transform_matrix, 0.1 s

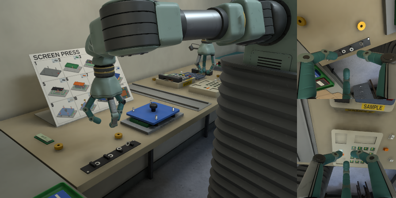R 541 -211 920, 0 0 -100, -24 -97 0, 25, tips 0 -20 147, 18 10 147, -18 10 146. L 297 506 901, -5 -1 -100, 33 -95 0, 51, tips 0 37 139, 28 -16 133, -28 -16 133. Base. Camera -328 826 1229, 75 -57 -34, -60 -80 0
right matrix: 0.972 -0.236 0.000 0.541 -0.236 -0.972 0.004 -0.211 -0.001 -0.004 -1.000 0.920; gripper: 0.025; thumb: 0.000 -0.020 0.147; index: 0.018 0.010 0.147; middle: -0.018 0.010 0.146
left matrix: 0.944 0.327 -0.048 0.297 0.327 -0.945 -0.014 0.506 -0.050 -0.003 -0.999 0.901; gripper: 0.051; thumb: 0.000 0.037 0.139; index: 0.028 -0.016 0.133; middle: -0.028 -0.016 0.133
base: 0.000 0.000 0.000

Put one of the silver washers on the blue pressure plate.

right matrix: 0.972 -0.236 0.000 0.541 -0.236 -0.972 0.003 -0.212 0.000 -0.003 -1.000 0.920
left matrix: 0.785 0.617 -0.053 0.274 0.617 -0.787 -0.014 0.561 -0.051 -0.022 -0.998 0.876; gripper: 0.041; thumb: 0.000 0.031 0.139; index: 0.022 -0.013 0.130; middle: -0.022 -0.013 0.130
